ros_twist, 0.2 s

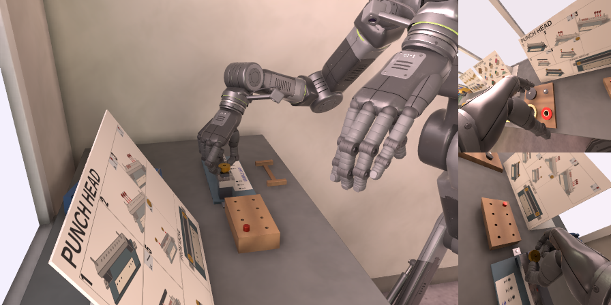R 367 -378 75, 0 0 -100, 95 32 0, 17, tips 17 24 106, 17 69 108, 7 44 74, -10 40 66, -21 39 59. L 413 25 258, 0 0 -100, -100 0 0, 96, tips 15 12 123, 21 -106 124, 4 -106 125, -13 -107 122, -28 -104 102. Base. Camera 810 281 462, -53 -75 -40, -82 58 -1

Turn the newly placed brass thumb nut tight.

right_twist: {linear: {x: 0.004, y: 0.005, z: -0.001}, angular: {x: 0.00, y: 0.00, z: 0.00}}
right_gripper: {position: 0.017}
right_thumb: {thumb_x: 0.000, thumb_y: 0.004, thumb_z: 0.006}
right_index: {index_x: 0.000, index_y: 0.000, index_z: 0.000}
right_middle: {middle_x: 0.000, middle_y: 0.000, middle_z: 0.000}
right_ring: {ring_x: 0.000, ring_y: 0.000, ring_z: 0.000}
right_little: {little_x: 0.000, little_y: 0.000, little_z: 0.000}
left_twist: {linear: {x: 0.000, y: 0.000, z: 0.000}, angular: {x: 0.00, y: 0.00, z: 0.00}}
left_gripper: {position: 0.096}
left_thumb: {thumb_x: 0.000, thumb_y: 0.000, thumb_z: 0.000}
left_index: {index_x: 0.000, index_y: 0.000, index_z: 0.000}
left_middle: {middle_x: 0.000, middle_y: 0.000, middle_z: 0.000}
left_ring: {ring_x: 0.000, ring_y: 0.000, ring_z: 0.000}
left_little: {little_x: 0.000, little_y: 0.000, little_z: 0.000}
cmd_vel: {linear: {x: 0.000, y: 0.000}, angular: {z: 0.00}}
